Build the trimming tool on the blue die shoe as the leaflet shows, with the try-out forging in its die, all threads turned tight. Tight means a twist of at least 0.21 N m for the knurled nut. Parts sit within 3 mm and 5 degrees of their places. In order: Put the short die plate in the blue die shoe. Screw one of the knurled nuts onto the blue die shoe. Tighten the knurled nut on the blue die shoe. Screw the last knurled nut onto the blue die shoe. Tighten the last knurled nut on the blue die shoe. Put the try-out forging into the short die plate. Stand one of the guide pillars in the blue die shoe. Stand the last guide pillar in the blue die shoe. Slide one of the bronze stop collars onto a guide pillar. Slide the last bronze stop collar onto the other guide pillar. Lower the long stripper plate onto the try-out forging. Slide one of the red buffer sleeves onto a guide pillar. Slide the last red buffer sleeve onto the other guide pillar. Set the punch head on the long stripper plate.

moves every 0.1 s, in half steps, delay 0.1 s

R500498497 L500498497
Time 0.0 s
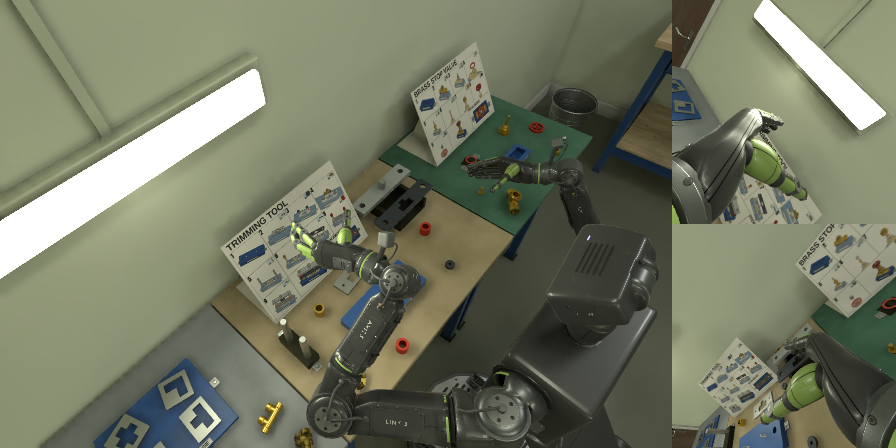C552 R592719456407517466470520593096t515488623i521606624m504606625r487607622l472604602e678768416 L482676387472513595596501528096t515512623i521394624m504394625r487393622l472396602e486720303

R500492497 L500492497
R500478497e501480502 L500478497e500482500
R500464497e499466498 L500464497e500466500
R500458497e499460496 L502458496e500460497
R500468497e499468496 L500470497e500468497
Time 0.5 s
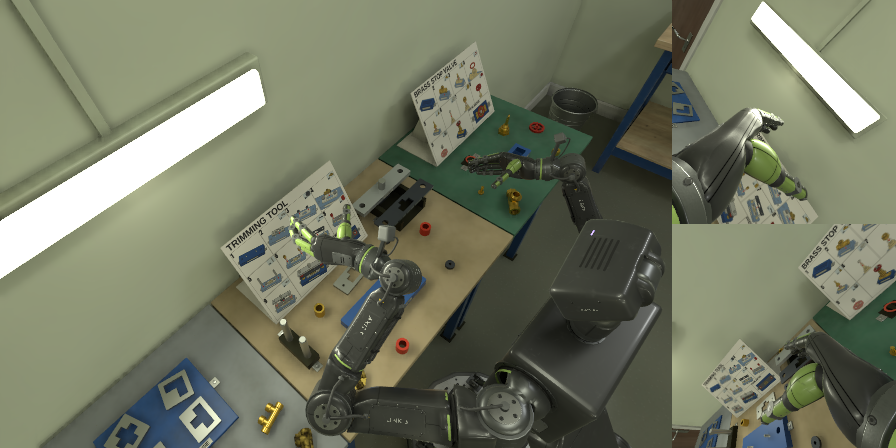C552 R592714456407517466470520593096t515488623i521606624m504606625r487607622l472604602e678764417 L482670387472513595596501528096t515512623i521394624m504394625r487393622l472396602e486716304

R500482497 L500484497
hold
L502498496
hold
hold
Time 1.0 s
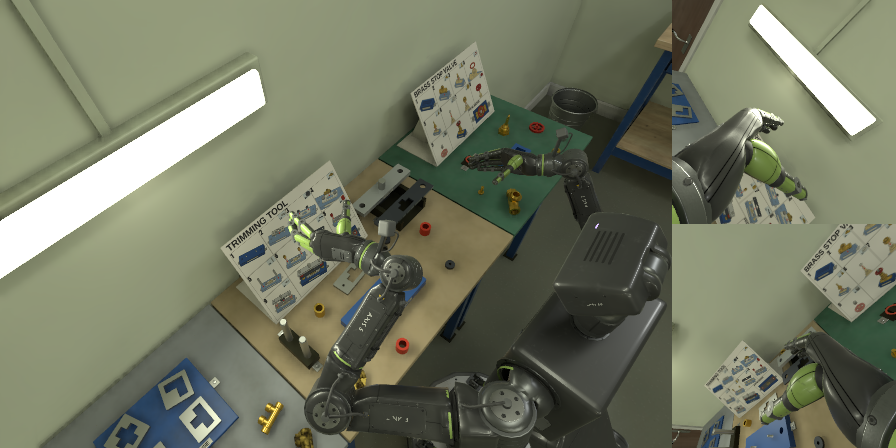C552 R592711456407517466470520593096t515488623i521606624m504606625r487607622l472604602e678760416 L482668387472513595596501528096t515512623i521394624m504394625r487393622l472396602e486712303

hold
B502493509
B507479524
B512466539
B514460547
R507506514 B514461546
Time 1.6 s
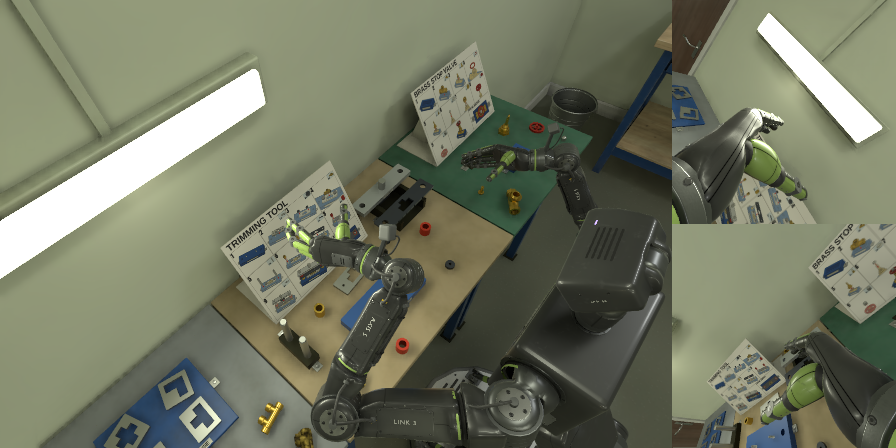C552 R586710460410518460464519591096t515488623i521606624m504606625r487607622l472604602e676760428 L481668384466512593594501534096t515512623i521394624m504394625r487393622l472396602e492712303

B511467538
B506481522
hold
hold
hold
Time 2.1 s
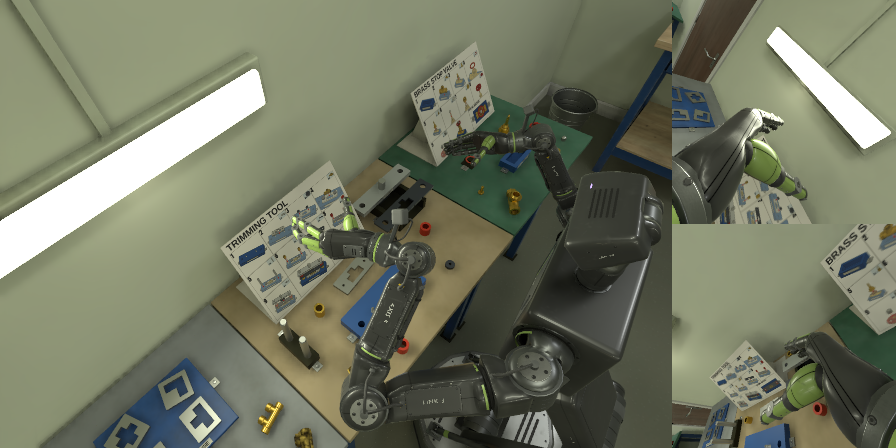C552 R579712473415517450454520586096t515488623i521606624m504606625r487607622l472604602e670759448 L482668386456513589589501545096t515512623i521394624m504394625r487393622l472396602e501712302

hold
hold
hold
hold
hold
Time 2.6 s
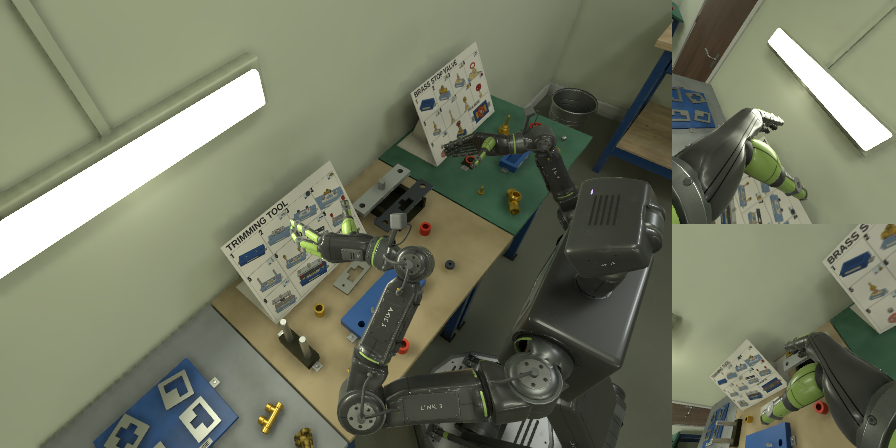C552 R579711472415517450454520586096t515488623i521606624m504606625r487607622l472604602e670760447 L482668385456513589590501544096t515512623i521394624m504394625r487393622l472396602e501712303

hold
hold
hold
Li501500500r500508501l500501501
Li502500500m501500500r500538496l502520507
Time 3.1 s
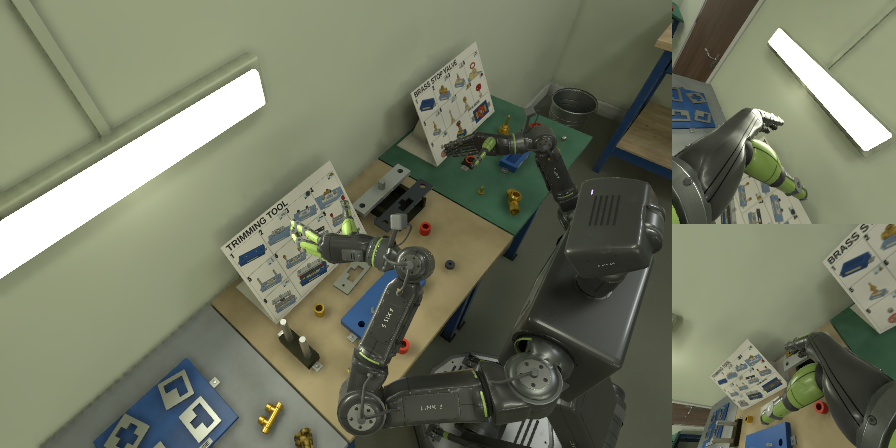C552 R579711472415517451454520586096t515488623i521606624m504606625r487607622l472604602e670760447 L482668385456513589590501544096t515512623i521394624m504394625r487393622l472396602e501712303

Lm502500500r502563471l505552498
Li502500500r502554450l507563471
Lr502527451l505542452
Lr501505473l502514464
Ll500500482
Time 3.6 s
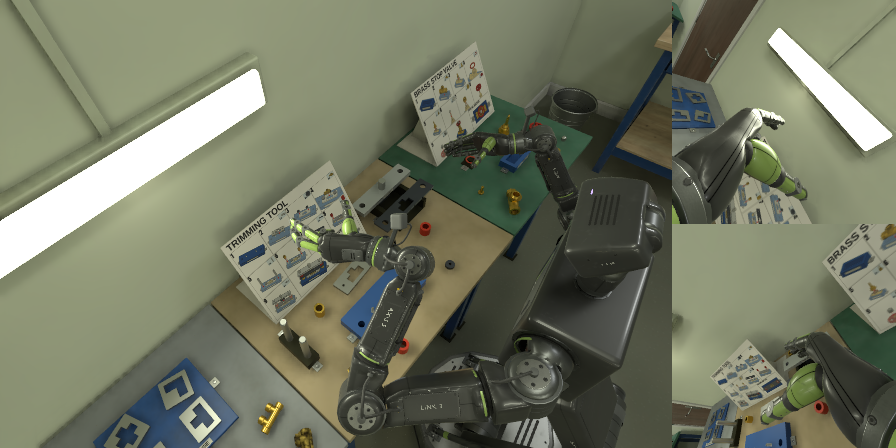C552 R579711472415517451454520586096t515488623i521606624m504606625r487607622l472604602e670760447 L482668385456513589590501544096t515512623i524395624m506394625r489460576l479462578e501712303

Lr501500498l500499495
Lr500500498
Ri501500500r500492501l500499501 Ll501499499
Ri502500500m501500500r500462496l502480507 Ll501500499
Rm502500500r502437471l505448498
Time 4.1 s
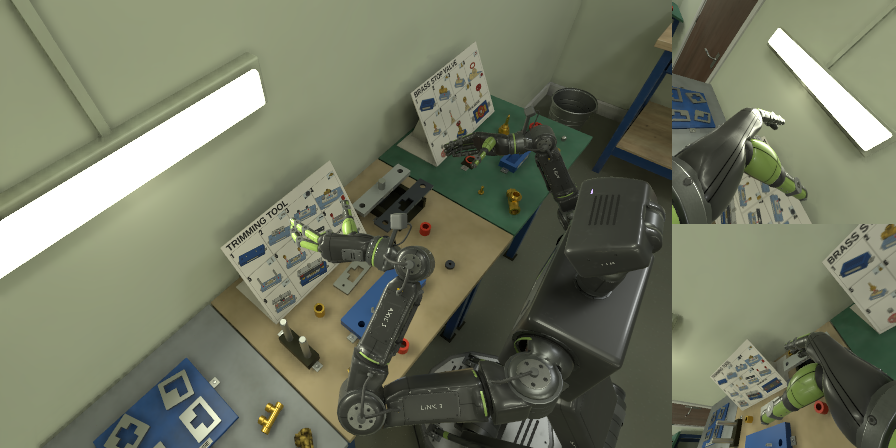C552 R579711472415517450454520586096t515488623i522605624m504606625r487602622l472603603e670760447 L482668385456513589590501544096t515512623i524395624m506394625r490460566l479461560e501712303

Ri502500500m502500500r502446450l507437471
Rr502473451l505458452
Rr501495473l502486464
Rl500500482
Rr500501497l500501495
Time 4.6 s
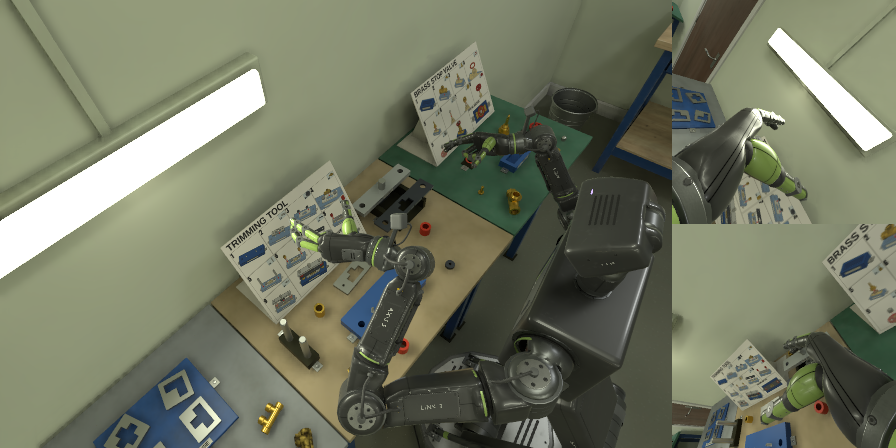C552 R579711472415517451454520586096t515488623i524605624m506606625r490540569l478538566e670760447 L482668385456513589590501544096t515512623i524395624m506394625r490460566l479461560e501712303

Rr500500498
R498500496498498501500r500500499l501501499
R494502492496496500500l501500499
R487506489493494499500
R481510485490492499500e500496504
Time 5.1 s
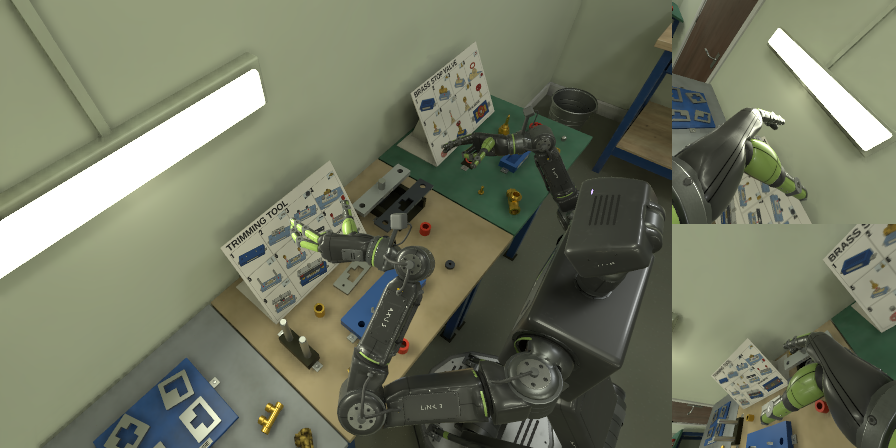C552 R578712471416516448452522585096t515488623i524605624m506606625r490540566l479539560e670760448 L482668385456513589590501544096t515512623i524395624m506394625r490460566l479461560e501712303

R475512484488490499500e501494506
R472516481484488500500e498496505
R469520476481486499500e497498506
R465526473476486497500e495496507
R462528468473484496500e495494507
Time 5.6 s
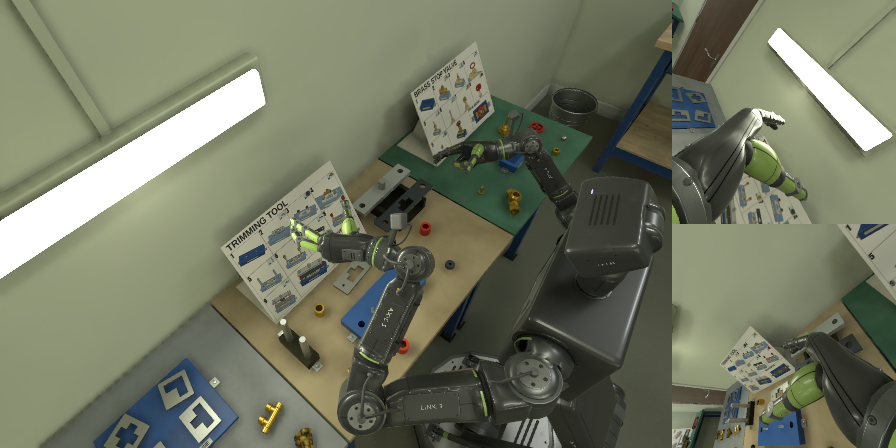C552 R571716467422510439444533576096t515488623i524605624m506606625r490540566l479539560e669759449 L482668385456513589590501544096t515512623i524395624m506394625r490460566l479461560e501712303

R461522462470482498500e494492510
R457514455464480501500e491490514
R457494446457480505500e487488518
R460464438447478511500e484482525
R464438438439478513500e481478528
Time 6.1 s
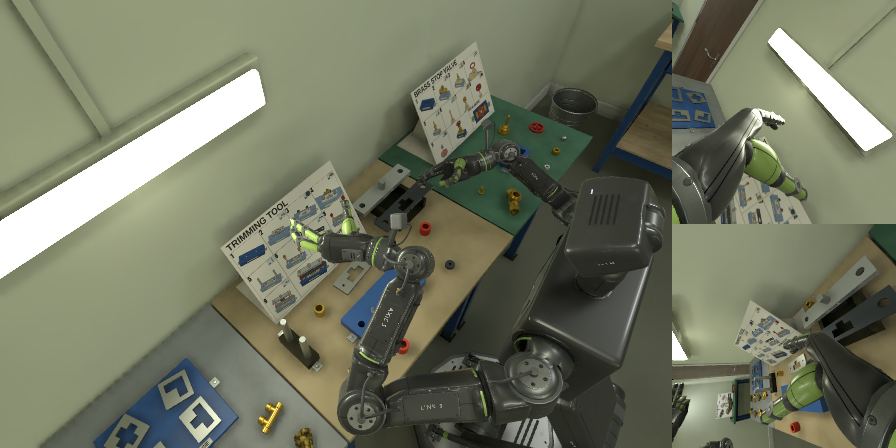C552 R560720455434487426432553551096t515488623i524605624m506606625r490540566l479539560e667756452 L482668385456513589590501545096t515512623i524395624m506394625r490460566l479461560e501712303

R471422445433478511500e479474529
R477418453428478509500e481470528
R480422467424480502500e484470529
R478430480418482496500e484468529
R472444495415484489500e486466528
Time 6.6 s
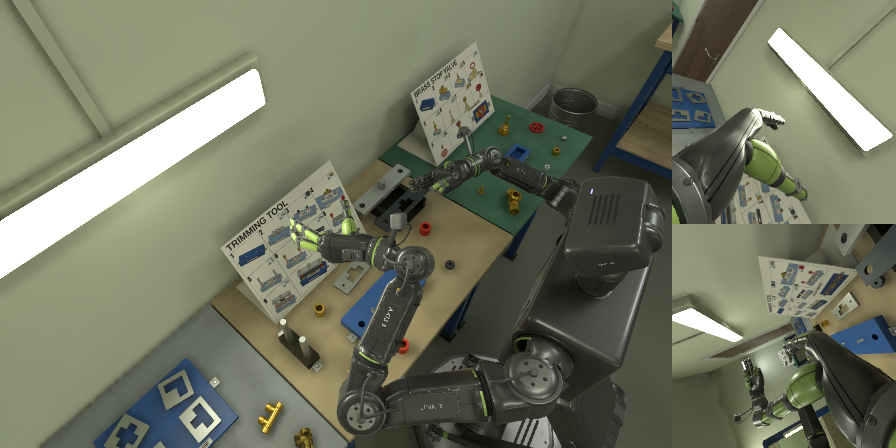C552 R552699442452437439422563497096t515488623i524605624m506606625r490540566l479539560e662749460 L482668385456513589590501545096t515512623i524395624m506394625r490460566l479461560e501712303

R468462508413488478500e486464525
R463482520412490472500e490464524
R460506526412494468500e492462523
R457528530413496461500e493460522
R460546526416498454500
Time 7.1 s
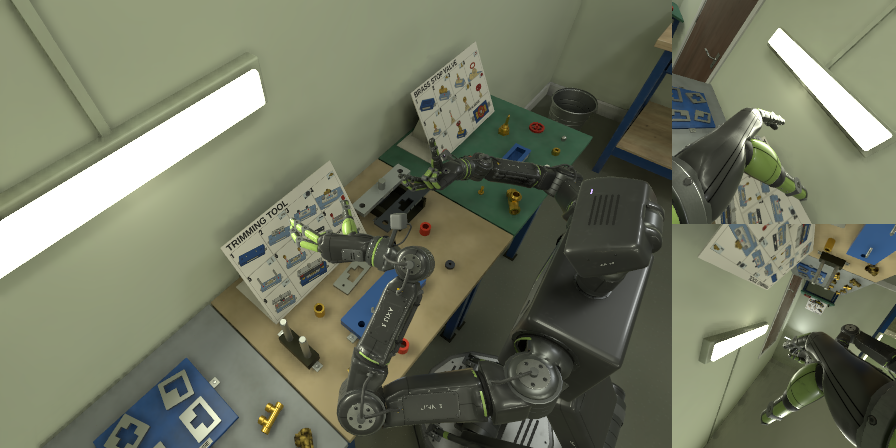C552 R542690448440420497437549440096t515488623i524605624m506606625r490540566l479539560e659740467 L482668385456513589590501545096t515512623i524395624m506394625r490460566l479461560e501712303

R463562515420498452500
R469574501424498452500
R475582488430498449500e485468515
R486590478433498447500e487468514
R497598470438500445500e489466513
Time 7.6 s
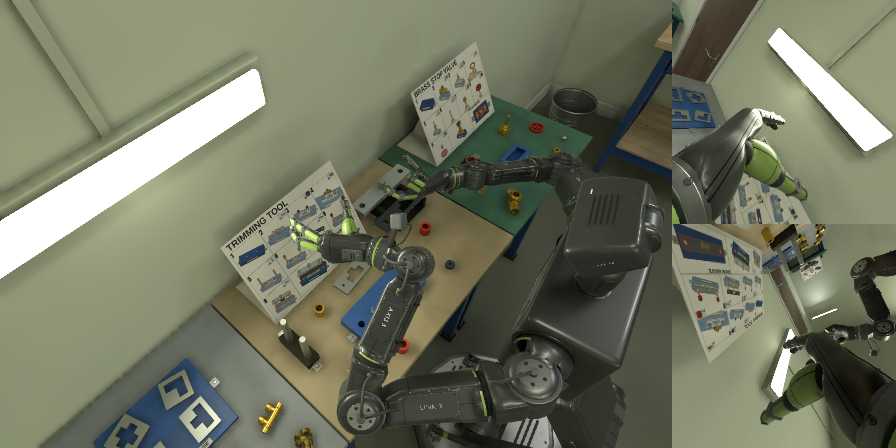C552 R530710453414469540454516413096t515488623i524605624m506606625r490540566l479539560e656731471 L482668385456513589590501545096t515512623i524395624m506394625r490460566l479461560e501712303

R510600467442502443500
R521602464445504441500
R532600462450506441500
R544594460454506441500e490472507
R553586460457506441500e493468508
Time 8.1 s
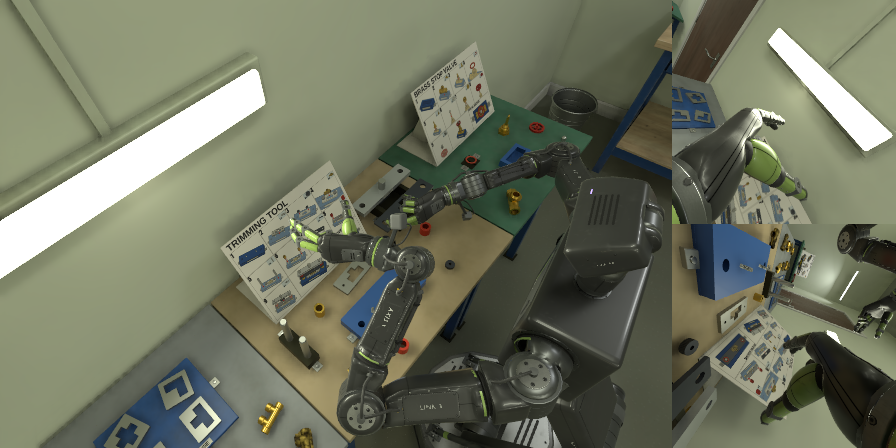C552 R533741445417539540453492412096t515488623i524605624m506606625r490540566l479539560e654723474 L482668385456513589590501544096t515512623i524395624m506394625r490460566l479461560e501712303

R561576461461508444500e497474506
R565566460466508446500e496478505
R566556462470508448500e497474506
R566546467473508453500e495476503
R565538469476508456500e499482503
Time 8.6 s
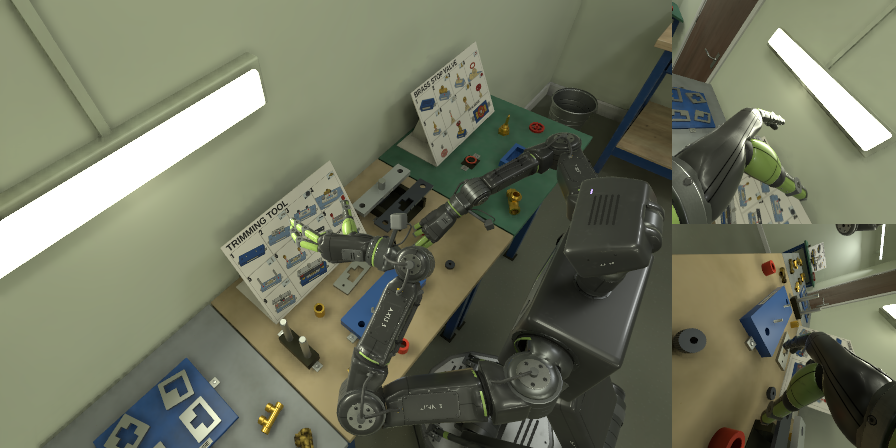C552 R552765433457588521440490420096t515488623i524605624m506606625r490540566l479539560e653715476 L482668385456513589590501544096t515512623i524395624m506394625r490460566l479461560e501712303

R561530470478506459500e496486502
R556522472481506465500e496490500
R549516478486506469500e498490501
R542510482488504474500e498490501
R533506485491504480500e498494501
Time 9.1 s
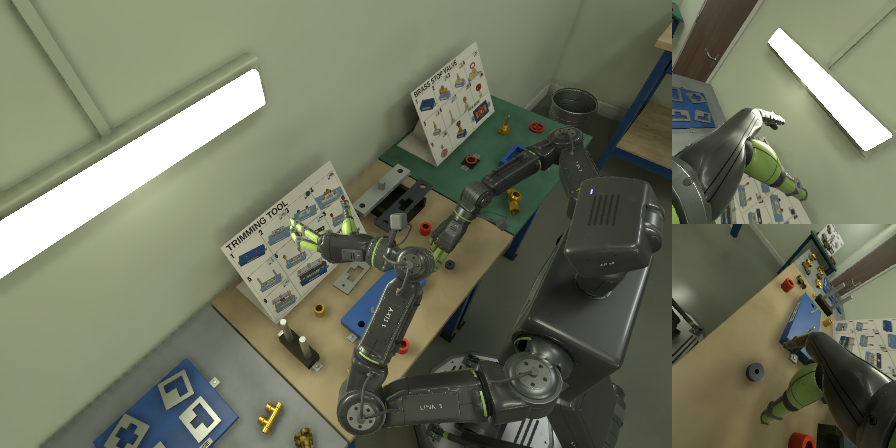C552 R569773426490599505433497425096t515488623i524605624m506606625r490540566l479539560e653711476 L482668385456513589590501544096t515512623i524395624m506394625r490460566l479461560e501712303

R526504488491504484500e498492501
R514500492495502491500e498496501
R507500496498500496500e497502499 L502498499
hold
hold
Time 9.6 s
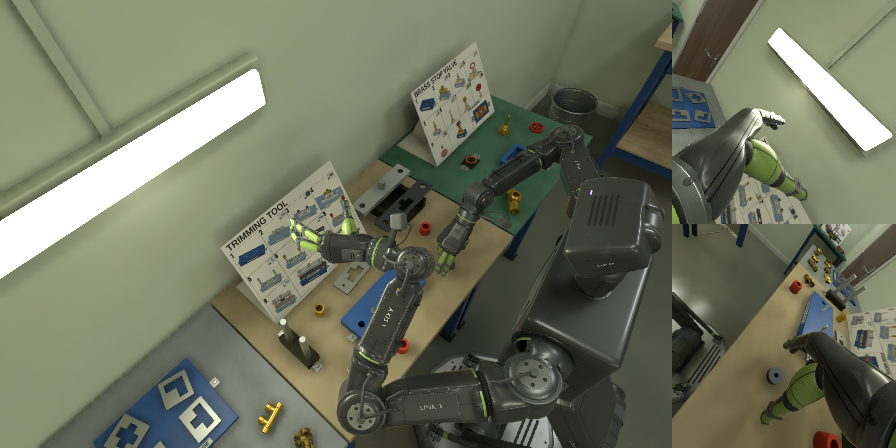C552 R573774423500600500432500427096t515488623i524605624m506606625r490540566l479539560e653711476 L482668385456513589590501544096t515512623i524395624m506394625r490460566l479461560e501712303

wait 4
R504496498
hold
hold
L504500498t500499500i500501500m500501500
L504512503494504501500t500488501i500514501m500512500
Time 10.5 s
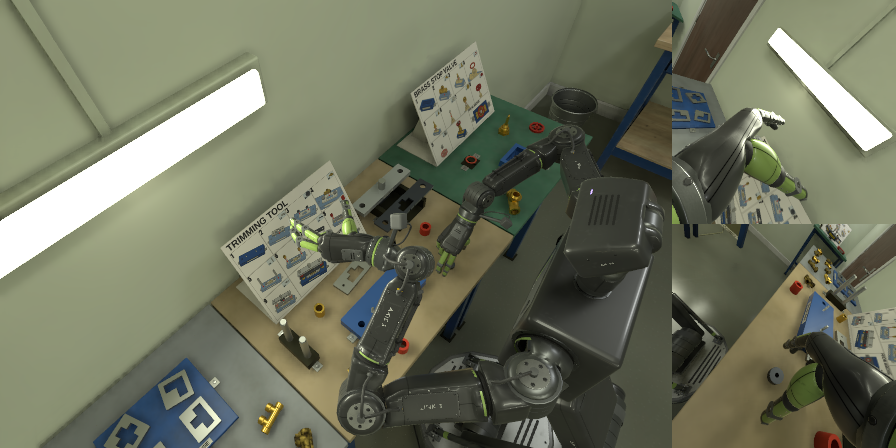C552 R574774423500600500432500427096t515488623i524605624m506606625r490540566l479539560e654711476 L482668385456513589590501545096t515512623i524395624m506394625r490460566l479461560e501712303

L506530508485510501500
L509556518474516503500t500493501i500506500m500512500
L512580527463522504500t500496500i500502500m500505500
L514596534455526506500t500496500i500502500m500501500e506518474
L515604537453528505500t500488501i499507501m500503500r500499498l500499498e505516475
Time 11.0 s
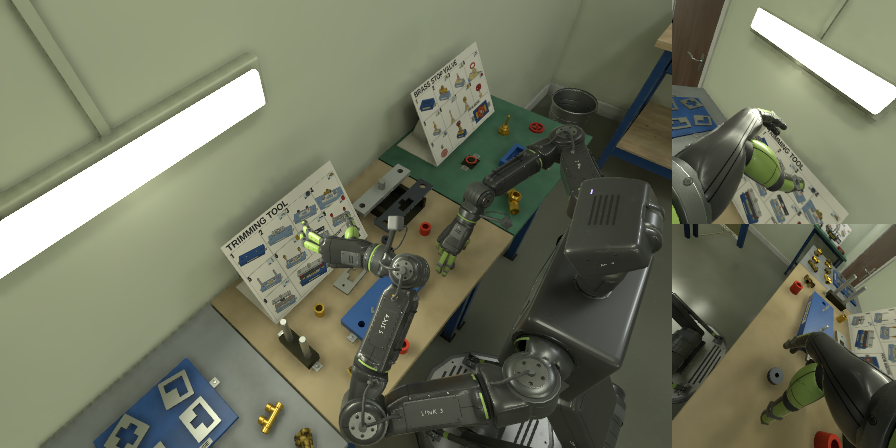C552 R574774423500600500432500427096t515488623i524605624m506606625r490540566l479539560e654711476 L485686391470536588595514527077t515499624i524408625m506408625r490460566l479461560e502716298

L516610539450530504500t500496500i500502500r500499500l500500499e504514486
L517610541450530504500t500501500i500499500m500501500l500500501e503514501
L517608543451530506500r500500501l500500501e500512513
L517610543451530506500e500512525
L518608542451530506500e498512530
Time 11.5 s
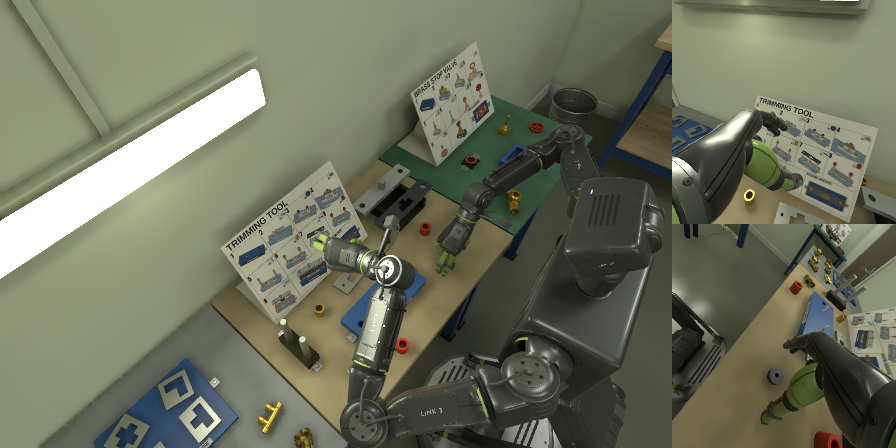C552 R574774423500600500432500427096t515488623i524605624m506606625r490540566l479539560e654711476 L489715401488570571597522494073t515497625i524409626m506409625r490460566l479461560e503719297

L518610542450530504500e499508544
L519610544450530504500e499508553
L519610544451530506500e501508561
L519612544449532507500e504508571
L517610545449532507500e508506578
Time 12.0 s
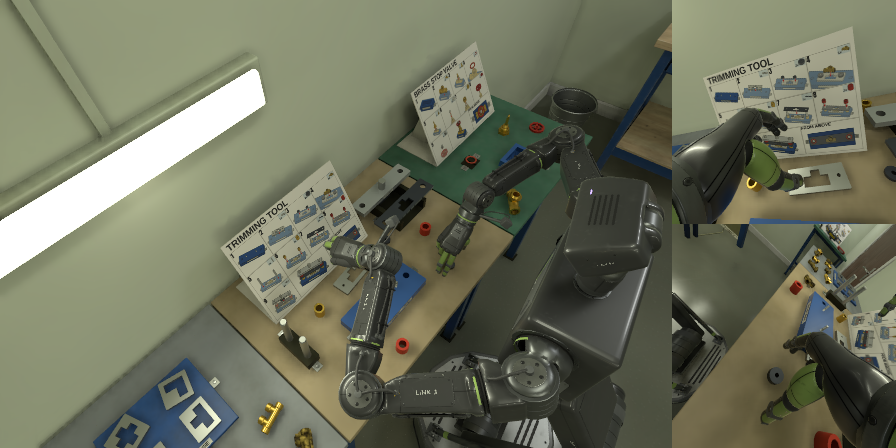C552 R574774423500600500432500427096t515488623i524605624m506606625r490540566l479539560e654711476 L495748412500595532589515457073t515497625i524409626m506409625r490460566l478461560e503722309

L516596539455526506500
L514584531463520504500
R501498497 L509570518480512501500
L506554506
L502528499501500502500
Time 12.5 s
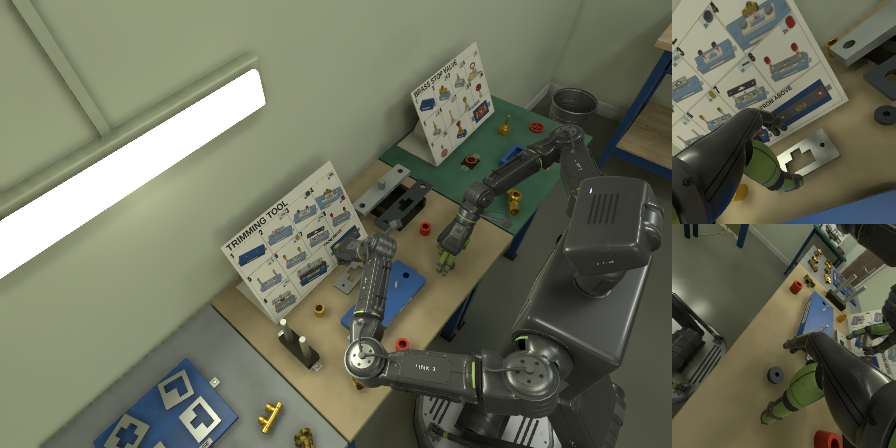C552 R574774424500600500432500427096t515488623i524605624m506606625r490540566l479539560e654711476 L498773419500600500578500438073t515497625i524409626m506409625r490460566l478461560e506727327

hold
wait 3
L501498497
hold
L502496495
hold
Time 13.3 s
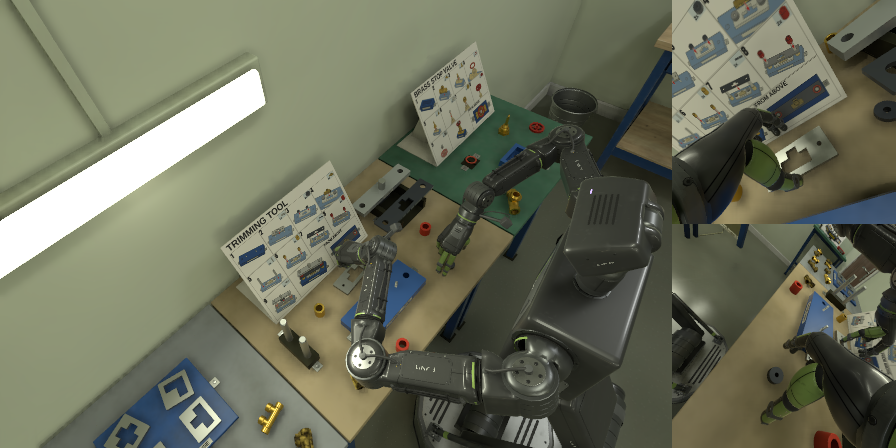C552 R574774424500600500432500427096t515488623i524605624m506606625r490540566l479539560e654711476 L498774419499600500579501438073t515497625i524409626m506409625r490460566l478461560e506728327

hold
hold
L495510487499498498500
L492520477
L494514480499498498500
hold
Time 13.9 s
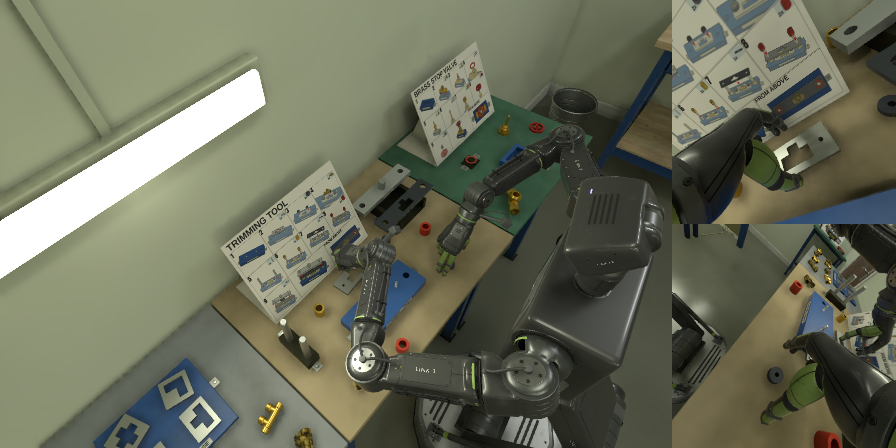C552 R574774424500600500432500427096t515488623i524605624m506606625r490540566l479539560e654711476 L497777416500600500579500439073t515497625i524409626m506409625r490460566l478461560e506729324

hold
R501498497
hold
hold
L501500497
L502504499501500502500
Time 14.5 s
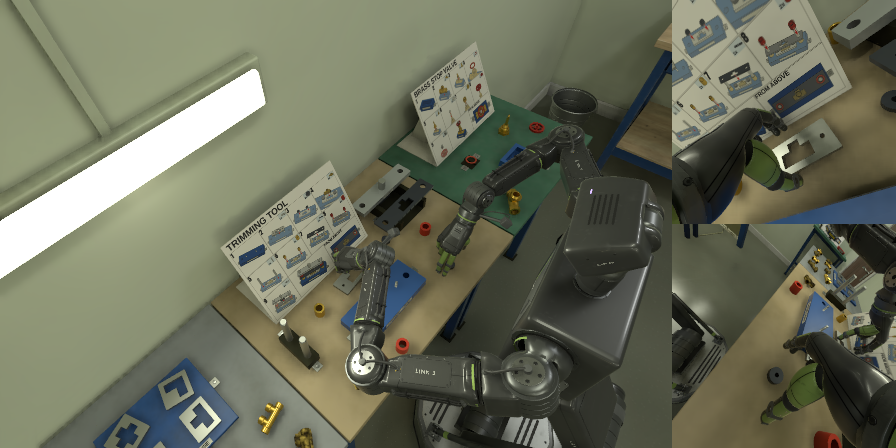C552 R574774423500600500432500427096t515488623i524605624m506606625r490540566l479539560e654711476 L497777416501600500579499439073t515497625i524409626m506409625r490460566l478461560e506729324

L503508501
L503508501
L499508498
L499508498
L501510497
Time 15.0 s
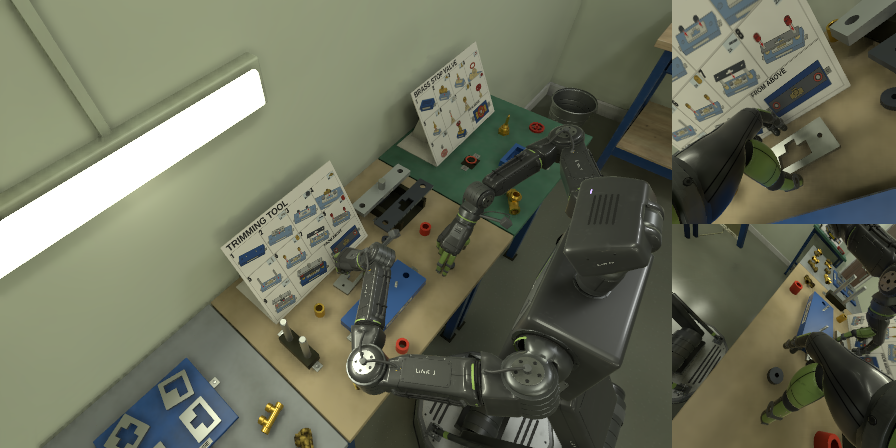C552 R574774423500600500432500427096t515488623i524605624m506606625r490540566l479539560e654711476 L497780417500600500579500439073t515497625i524409626m506409625r490460566l478461560e507730325

L503510496
L501508497
L501508497
L501510497e499498503
L501510497
